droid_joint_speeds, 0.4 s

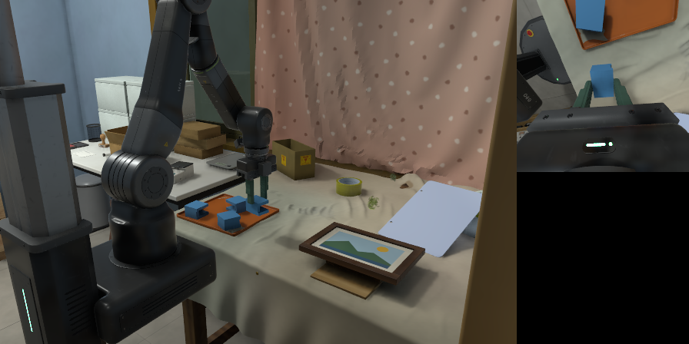R joints -2 31 112 1 37 -78, 415 -54 132, 0 1 -100, 98 -19 0, 39. Torso joints 448. Base. Camera -461 -758 572, 74 59 -31, 62 -79 -2

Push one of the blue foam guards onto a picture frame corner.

[0.75, 0.04, 0.04, 0.00, -0.07, -1.07, 0.67, 0.000, 0.000, 0.000, 0.000]
